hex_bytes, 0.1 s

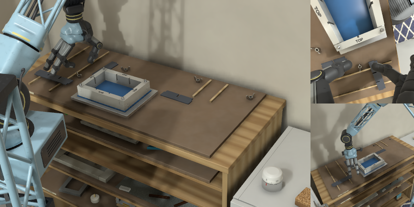R -336 908 1712, -1 100 -2, -85 -2 -53, 49, tips 0 -38 163, 30 125 156, 0 34 160, -30 125 157. Camera 1010, -3 54 84, 100 6 0

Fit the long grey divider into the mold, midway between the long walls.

71388981480580D721BAF8007E580380080080080081480680080C7FA
